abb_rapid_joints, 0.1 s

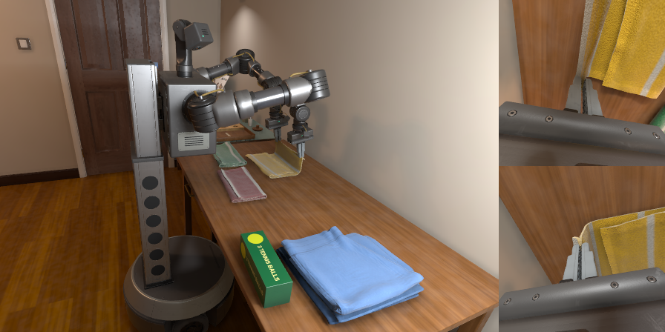R joints 107 14 -112 98 -69 4 84, 560 -114 859, 18 0 -98, -98 1 -18, 3. L joints 111 13 -118 101 -63 6 -93, 555 113 859, 18 0 -98, -98 0 -18, 5. Torso joints 622. Base. Camera -164 -1191 1353, 36 84 -41, 93 -37 6
T_ROB_R: MoveAbsJ [107.2,14.3,-111.9,98.3,-68.9,3.9,83.8], vmax, fine, tool0;
T_ROB_R: g_MoveTo 2.6;
T_ROB_L: MoveAbsJ [111.1,12.7,-118.2,100.7,-62.9,5.6,-93.5], vmax, fine, tool0;
T_ROB_L: g_MoveTo 5.1;
Set_torso [622.1];
Set_base [0.0,0.0,0.0];

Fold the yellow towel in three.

T_ROB_R: MoveAbsJ [107.9,15.8,-110.9,109.5,-69.8,-3.8,92.9], vmax, fine, tool0;
T_ROB_R: g_MoveTo 0.0;
T_ROB_L: MoveAbsJ [112.3,13.6,-117.0,111.6,-64.1,-2.0,-84.5], vmax, fine, tool0;
T_ROB_L: g_MoveTo 6.9;
Set_base [-0.1,0.0,0.0];
